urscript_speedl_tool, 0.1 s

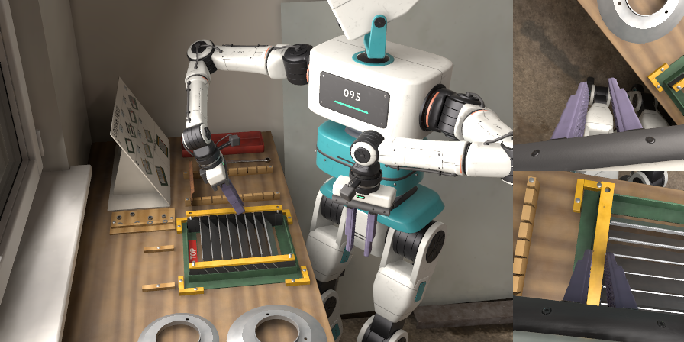R -59 1059 1546, 42 91 5, 12 0 -99, 19. L 226 917 1173, 0 100 1, -90 0 43, 31. Base. Camera 1135, 0 52 85, 100 1 0

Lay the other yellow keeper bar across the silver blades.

speedl(in_tool([-0.014, 0.001, 0.031, 0.00, 0.00, 0.00]), a=5) # right
rq_move(254) # right
speedl(in_tool([0.000, 0.000, 0.000, 0.00, 0.00, 0.00]), a=5) # left
rq_move(194) # left
set_base([0.000, 0.000, 0.00])
